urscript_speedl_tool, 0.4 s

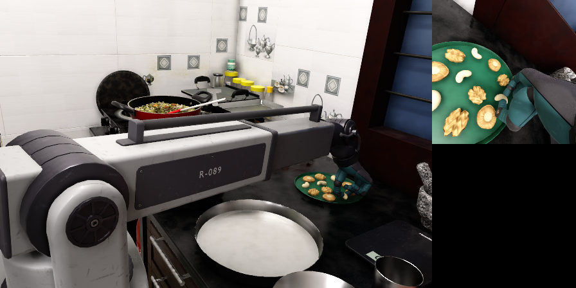R 396 481 877, -14 99 -5, 93 15 35, 0, tips 18 36 105, 19 57 103, 7 32 75, -8 29 69, -17 30 60. Base. Camera 1319, 2 35 94, 100 -5 0

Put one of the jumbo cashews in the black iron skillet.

speedl(in_tool([0.045, -0.105, -0.034, 0.02, -0.03, 0.11]), a=5)
rq_move(255)
set_thumb([0.000, 0.000, 0.000])
set_index([0.000, 0.000, 0.000])
set_middle([0.000, 0.003, -0.006])
set_ring([0.000, 0.000, -0.002])
set_little([0.000, 0.002, -0.001])
set_base([0.000, 0.000, 0.000])
